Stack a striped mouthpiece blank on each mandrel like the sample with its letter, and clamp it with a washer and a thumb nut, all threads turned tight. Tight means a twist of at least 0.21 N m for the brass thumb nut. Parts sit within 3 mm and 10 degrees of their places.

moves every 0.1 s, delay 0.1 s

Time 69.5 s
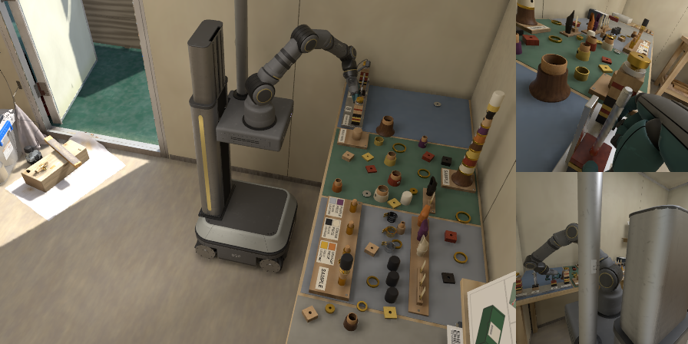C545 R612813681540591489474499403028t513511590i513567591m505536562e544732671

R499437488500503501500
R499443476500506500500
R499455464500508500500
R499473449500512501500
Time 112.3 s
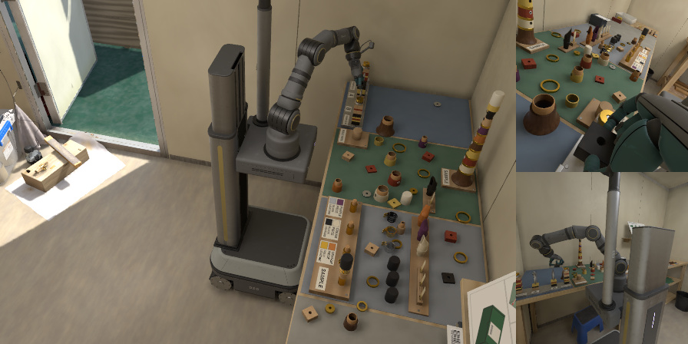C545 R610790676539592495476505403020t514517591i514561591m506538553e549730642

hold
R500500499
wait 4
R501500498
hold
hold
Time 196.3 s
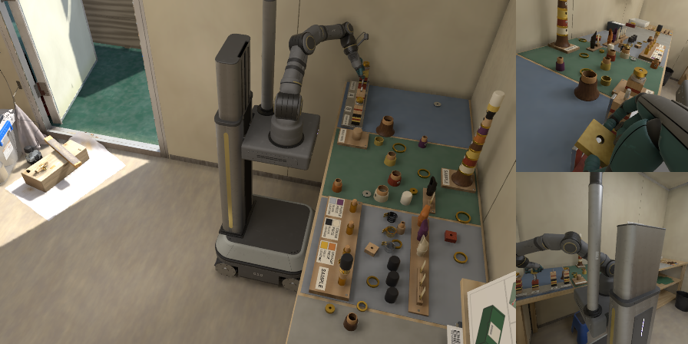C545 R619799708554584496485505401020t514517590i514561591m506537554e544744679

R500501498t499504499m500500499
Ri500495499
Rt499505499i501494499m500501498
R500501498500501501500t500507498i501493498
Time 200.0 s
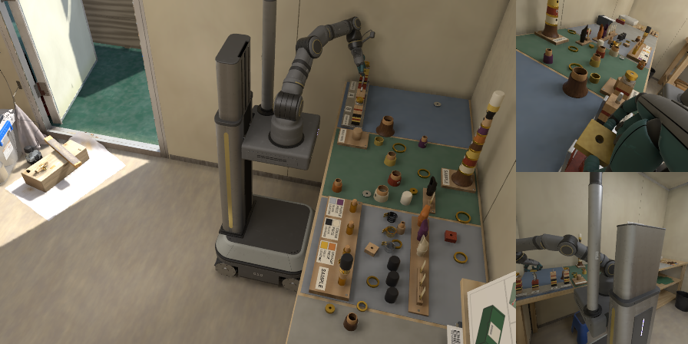C545 R619795708541591494478503403020t514517591i514561591m506537554e551747679

hold
hold
hold
hold
R500507499
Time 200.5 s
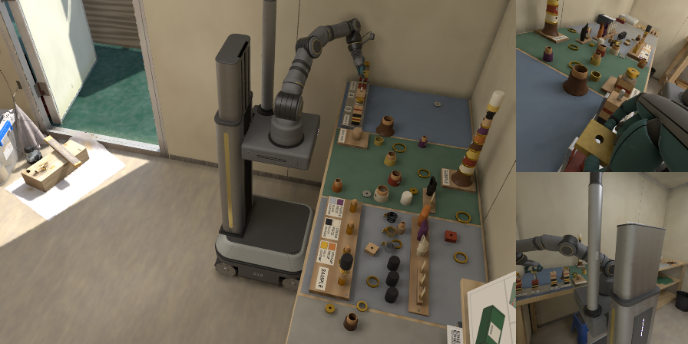C545 R619797708541591494478503403020t514517591i514561591m506537554e551748679

R500514499
R500513499
hold
R500501498
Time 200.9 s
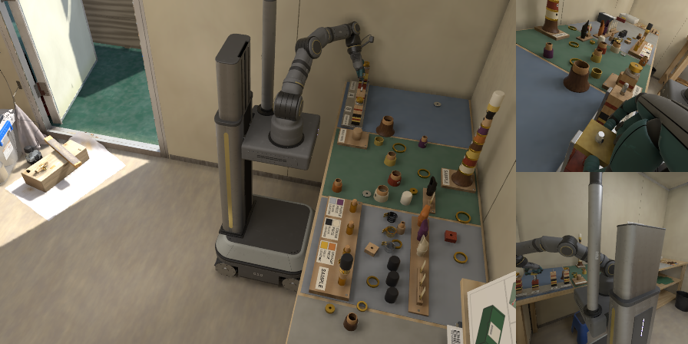C545 R619801708541591494478503403020t514517591i514561591m506537554e550748680

hold
hold
R500506499500500503500
R500513499499499505500
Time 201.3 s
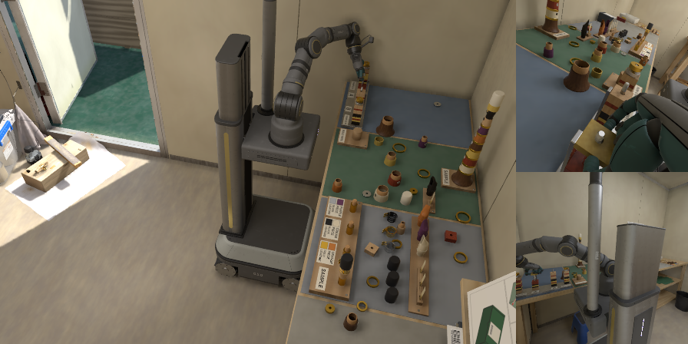C545 R619801708540591494478503403021t514516591i514561591m506537554e550748680

R501524499498499505500
R501529499496500503500
R500526500t500501500i500499500
R500517500498500501500t500499500i500501500
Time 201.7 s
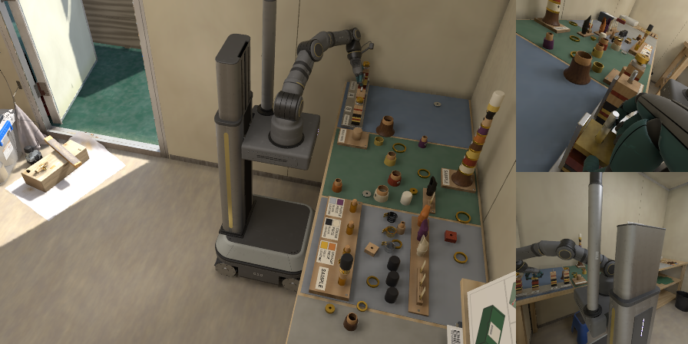C545 R619810708535593491478498402021t514516591i514561591m506537554e553753681

R500507499t500498500i500501500
Rt500498500i500502500
Rt500497500i500502500
Rt498495500i499506500m500500501
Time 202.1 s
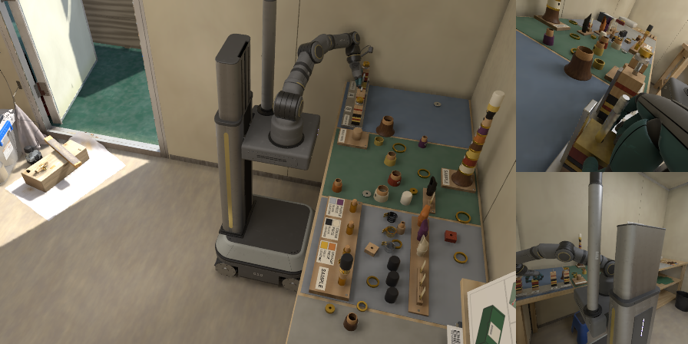C545 R619813708535593490478497402024t514514591i514563592m506537554e553755682

Rm500499504
Rm500499506
R500498499t500500499i500501500m500500505
R500488499m500500504
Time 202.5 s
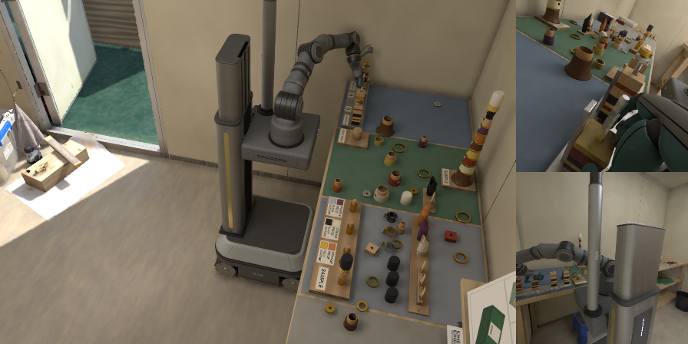C545 R619813708535593490478497402030t512510591i513568592m506536559e553755682

R501477498i500499500
R505469494500497500500
R510467487500494500500
R522471474500487500500
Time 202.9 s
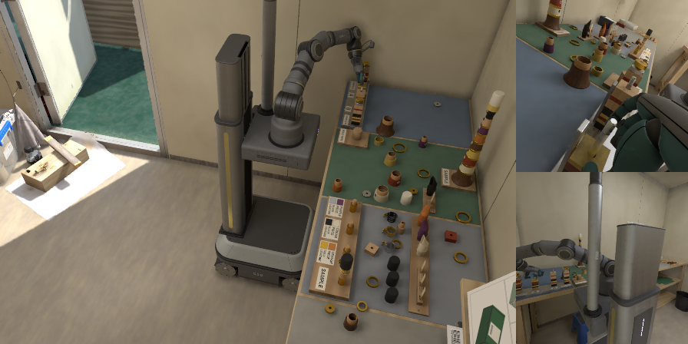C545 R620805707535593491480497402029t513511590i513568592m506536562e553753681

R533477461500480500500
R541484451500474500500
R544488447500472500500
R545492445500471500500
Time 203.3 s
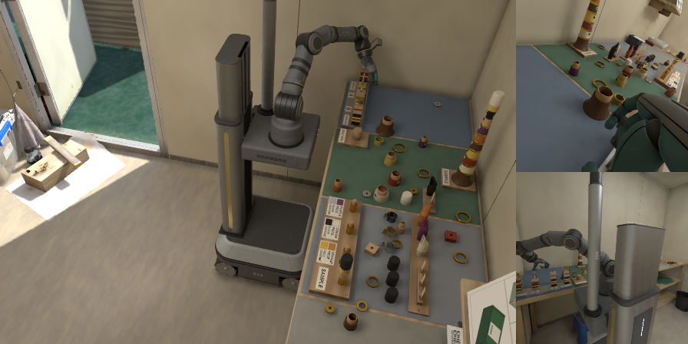C545 R632797693536593500506498400029t513511590i513567592m506536562e550740674

R546494445501470501500
R546496445501470501500
R547497445500471501500
R547499445500471500500
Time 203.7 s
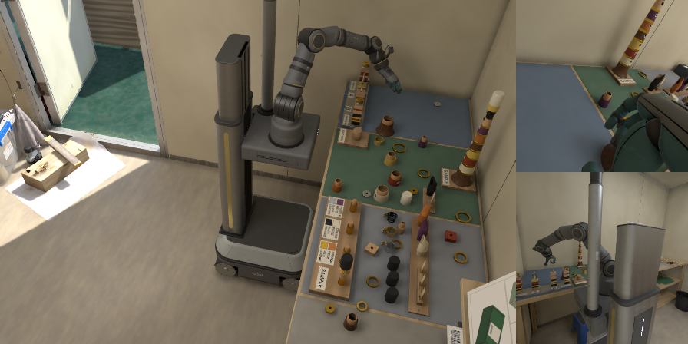C545 R648795674532594514542499409029t513511590i513567592m506536562e551729661

R547500445500471500500
R545502446501471500500
R543502449500472500500
R537503457500477499500
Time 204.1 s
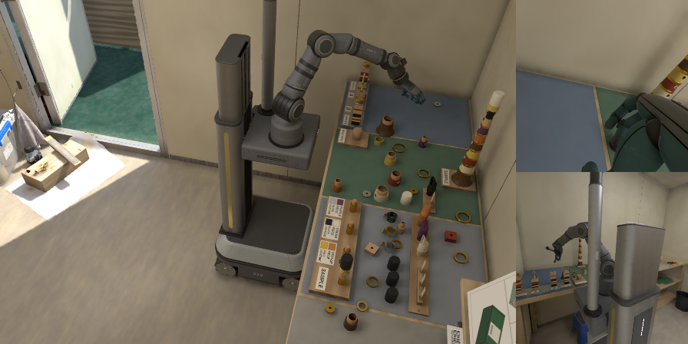C545 R664796655524594524572500430029t513511590i513567592m506536562e558726649

R528504467500483499500
R516504480
R507501491501496500500
hold
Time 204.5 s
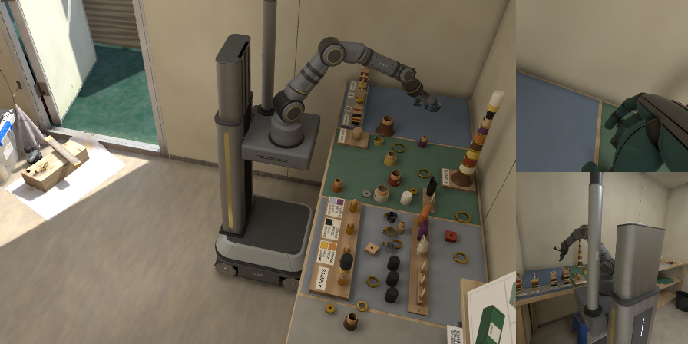C545 R673797644519594528584499445029t513511590i513567592m506536562e567727638

hold
R500500499
hold
B500496500
B500488500
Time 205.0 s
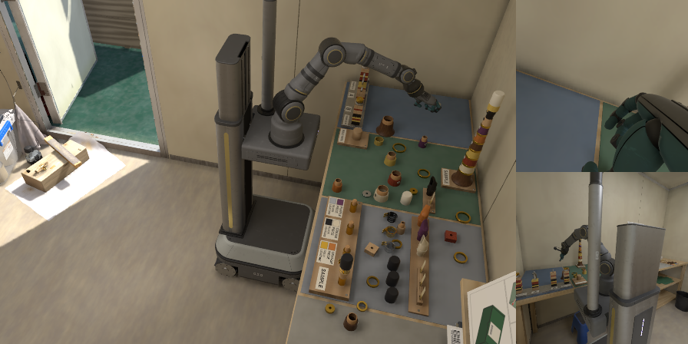C545 R673797644519594528584500446029t513511590i513567592m506536562e567728637

B500478500
B500469500
B500462500
B500455500
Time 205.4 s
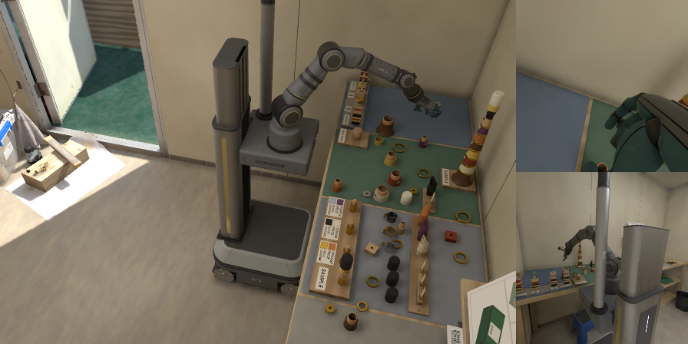C545 R671797634519594528584500446029t513511590i513567592m506536562e565727629

B500448500
B500442500
B500437500
B500433500
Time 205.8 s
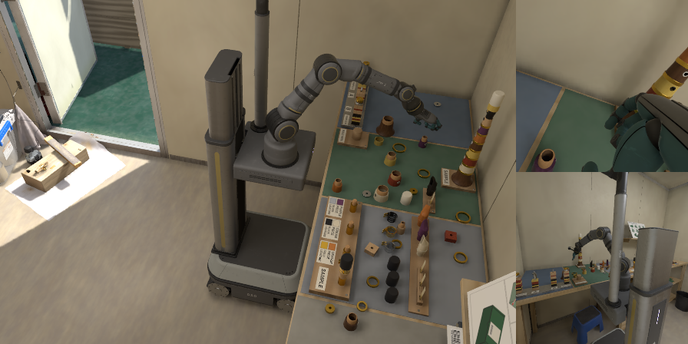C545 R665797612519594528584500446029t513511590i513567592m506536562e560728609

B500430500
B500429500
B500429500
B500429500
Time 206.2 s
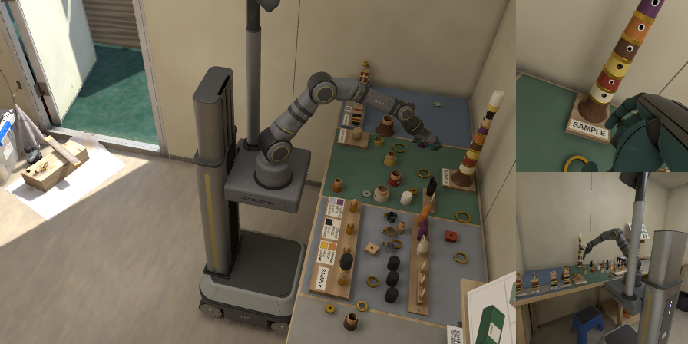C545 R658797583519594528584500446029t513511590i513567592m506536562e553728580

B500431500
B500434500
B500439500
B500444499
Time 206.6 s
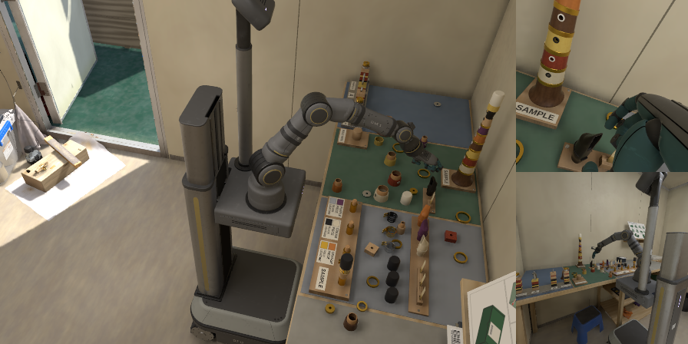C545 R651797555519594528584500446029t513511590i513567592m506536562e545728551

B500449499
B500456500
B500464500
B499472500
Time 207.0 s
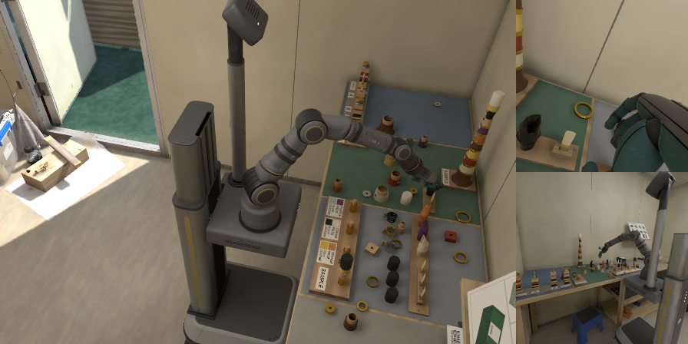C545 R645797534519594529584500446029t513511590i513567592m506536562e540728530

B500481500
B500490500
hold
hold
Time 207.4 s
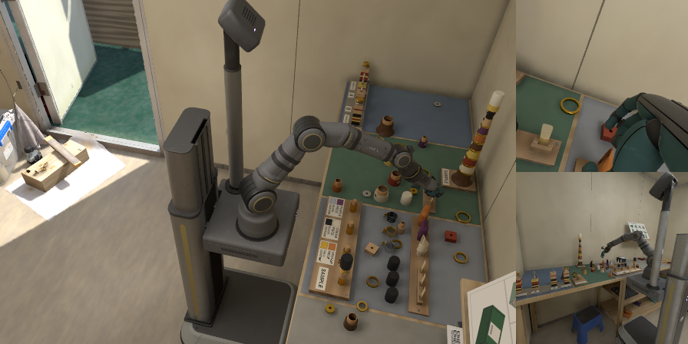C545 R644797527519594529584500446029t513511590i513567592m506536562e538728521

hold
hold
hold
R504493494500496500500
R509489487499491500500
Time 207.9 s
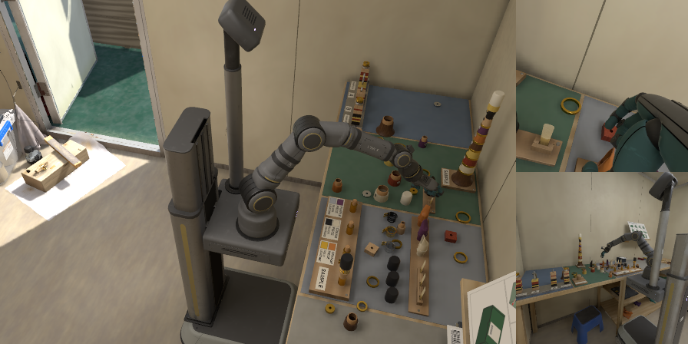C545 R644797528519594528584500446029t513511590i513567592m506536562e538728521

R521492473499485500500
R531502462500480500500
R540515453500478500500
R542526450500478500500
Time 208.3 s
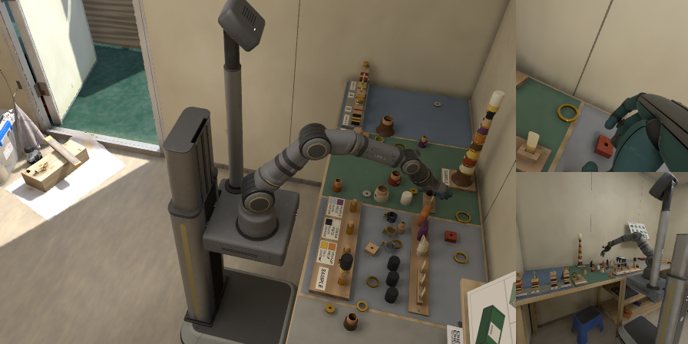C545 R650795520513595530592500460029t513511590i513567592m506536562e543731512

R539538454500480500500
R533545460501482500500
R521545472501486500500
R511539484500490499500
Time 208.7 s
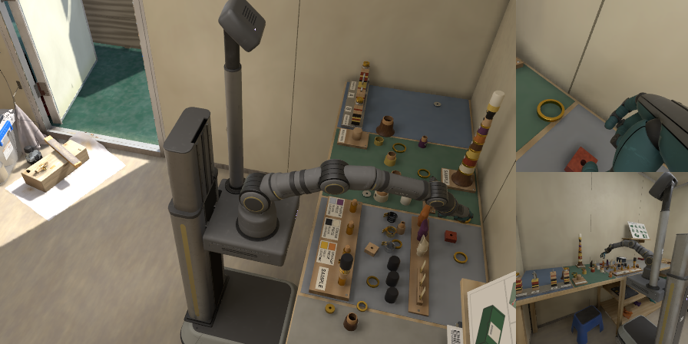C545 R664807504504595532599501485029t513511590i513567592m506536562e558753496

R504523494500494499500
R501510498
hold
hold
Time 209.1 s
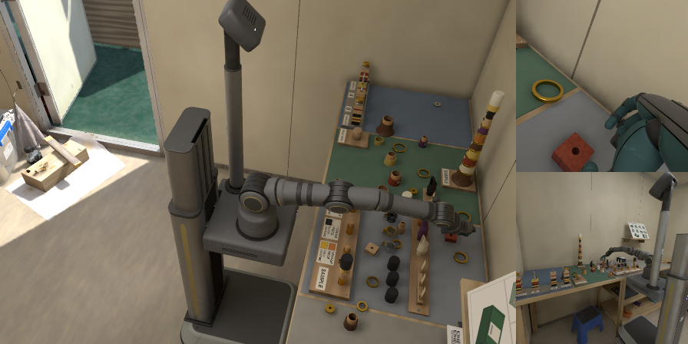C545 R667818500501595533600500495029t513511590i513567592m506536562e562767494

hold
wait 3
R499499501
hold
hold
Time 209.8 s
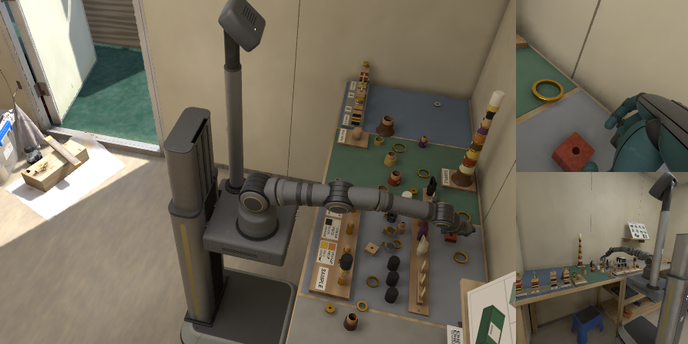C545 R666818500502595533600500495029t513511590i513567592m506536562e562767494

R500500499
hold
R500502500
R500511505
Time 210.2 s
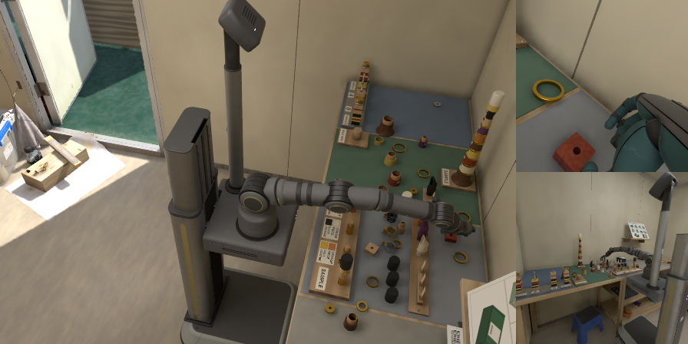C545 R666818500502594533600500495029t513511590i513567592m506536562e562767494

R500522510
R500526510
R500523507t500502500i500497500
R500515503t501505500i501495500
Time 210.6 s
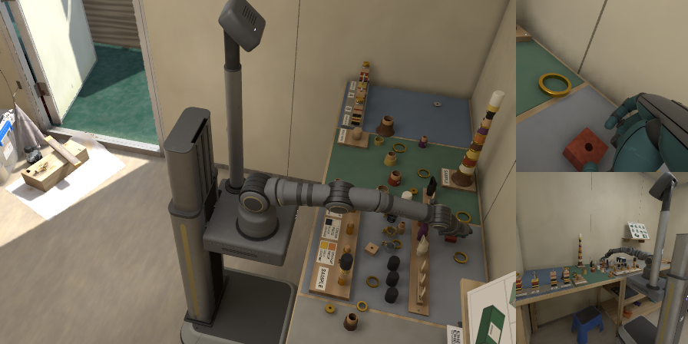C545 R667824503501594533600500495029t513511590i513567592m506536562e563768495

R500508502i501495500
Rt501504500i501495500
Ri500495500
Rt500499500i500498499
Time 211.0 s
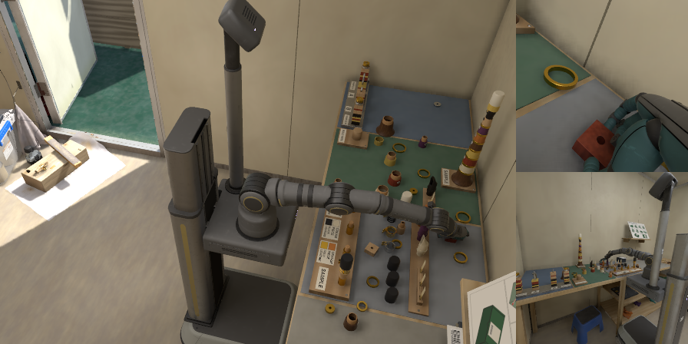C545 R667828504502594533600500495022t514515591i514562592m506536562e563770495

Rt500502499i501496498m500500499
Rt500506498i501494497m500500497
Rt500507499i501494498
Rt500508498i501492498m500500497
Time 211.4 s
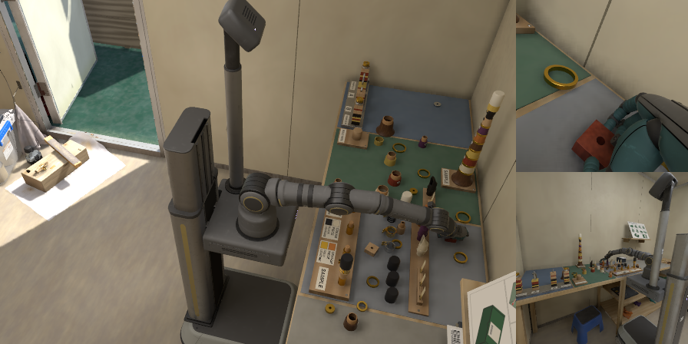C545 R667828504502594533600500495021t514515590i514561591m506536561e563770495

R500493499m500500497
R500482499
R498465501500503500500m500500497
R494449504500508500500
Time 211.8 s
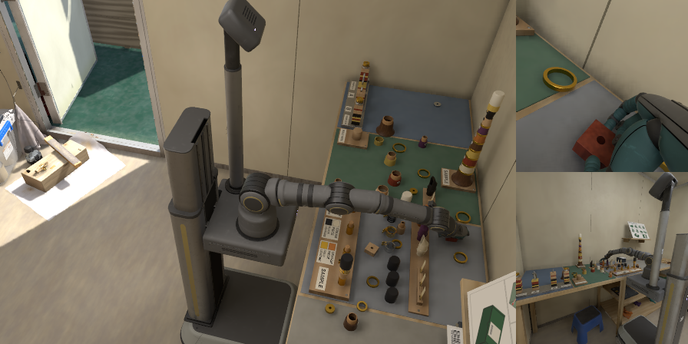C545 R667826504502594533600500495020t513516590i514561591m506536557e563769495

R487440510500512500500
R478438517500515501500m500501498
R469442525500517501500
R461449531500519501500
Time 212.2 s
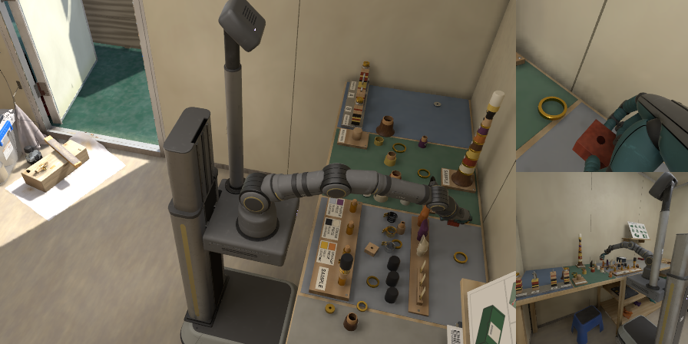C545 R663806507506595532598500482020t513517590i514561591m506537554e557750498

R455458535500520501500
R450466538501520501500
R448472541501520501500
R446478543501520501500
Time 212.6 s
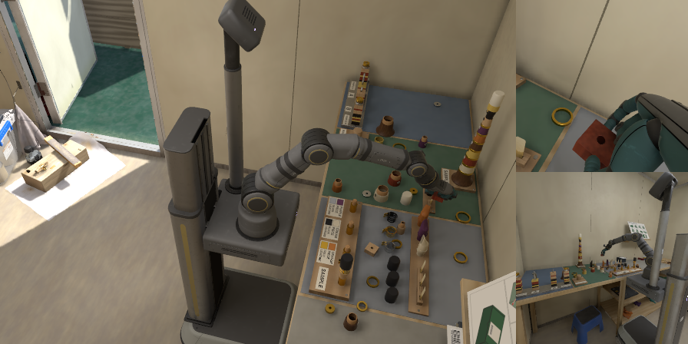C545 R648790520513594530591501458020t513517590i514561591m506538553e540728512

R445484544500520501500
R445490545500521501500
R445494545500522502500
R445498546500522501500
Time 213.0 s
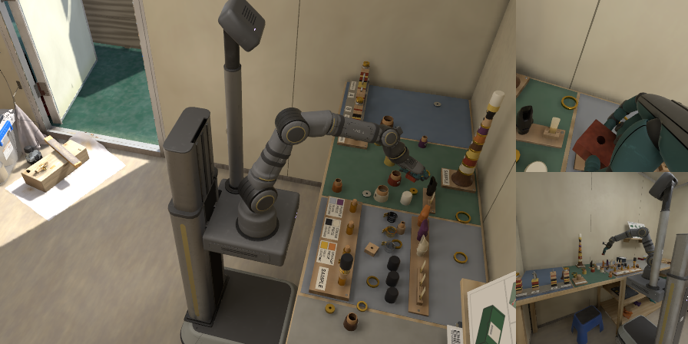C545 R628783536520594527577502437020t513517590i514561591m506538553e523719521

R446503544500523501500
R449508542500524501500
R459511534500523501500
R473513523499519501500
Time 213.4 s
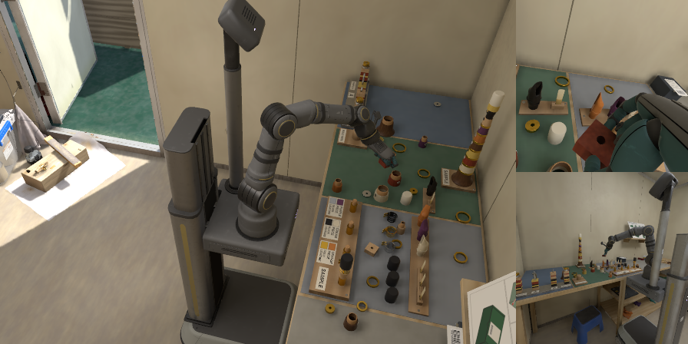C545 R609784552527594522556503417020t513517590i514561591m506538553e515717524

R486511512499513501500
hold
hold
hold
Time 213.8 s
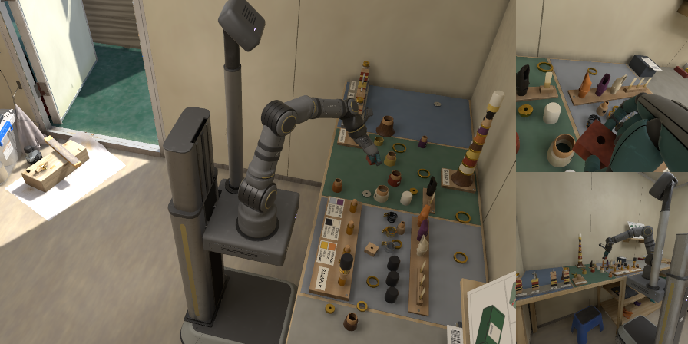C545 R602788558530594516539503408020t513517590i514561591m506538553e516719528

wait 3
R501500498
hold
hold
R500500499
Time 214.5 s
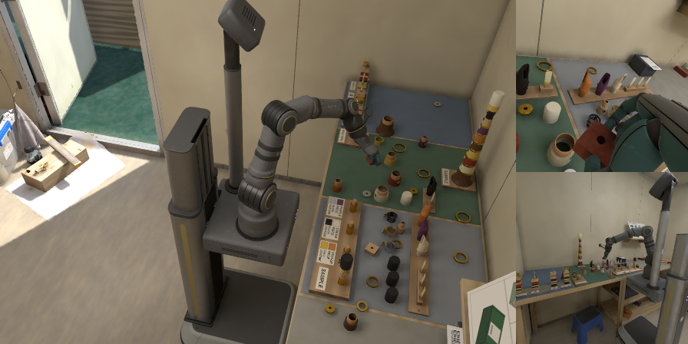C545 R602788558529594516539503408020t513517590i514561591m506538553e516719529

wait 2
B500502500
B500509500
B500519500
B500530500
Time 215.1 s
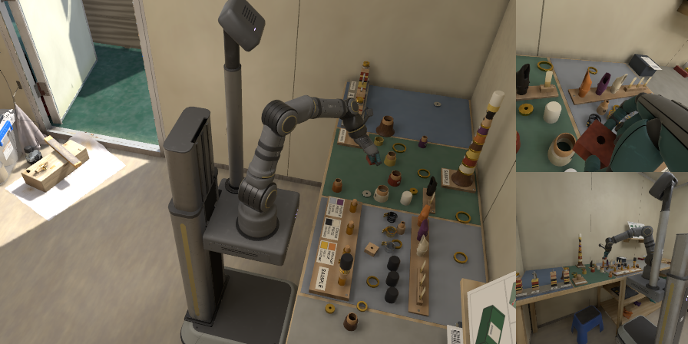C545 R602788559529594516539503408020t513517590i514561591m506538553e516719530

B500540500
B500548500
B500555500
B500561500
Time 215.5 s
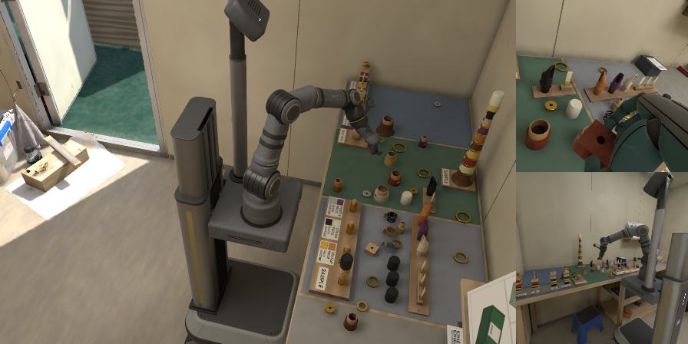C545 R606788574529594516539503408020t513517590i514561591m506538553e520719545

B500565499
B500568499
B500570500
B500569500
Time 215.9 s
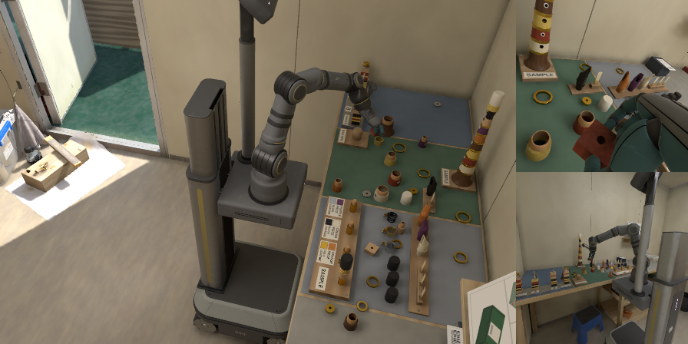C545 R613788601529594516539503408020t513517590i514561591m506538553e527719572

B501567500
B501564500
B500559500
B500552500
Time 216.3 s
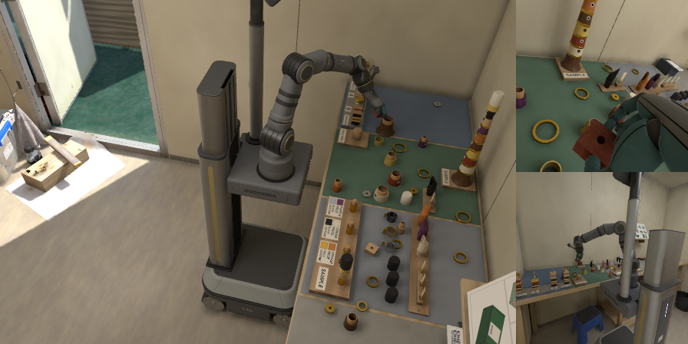C545 R620788629529594516539503408020t513517590i514561591m506538553e534719600

Rt502507498m500500499 B500544500
B500536500
B500527499
B500516499
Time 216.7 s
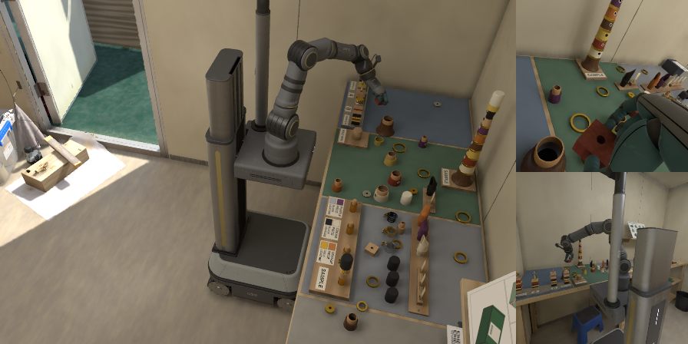C545 R625788648529594515539503408020t514516591i514561591m506538553e539719619

B500508500
B503510501
B509523500
B514537500
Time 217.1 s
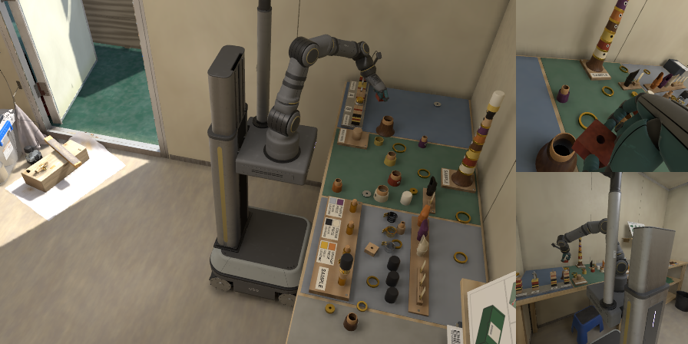C545 R626788652530594516539503408020t515516591i514561591m506537552e541719624

B518548500
B519551500
B518549500
B515541500
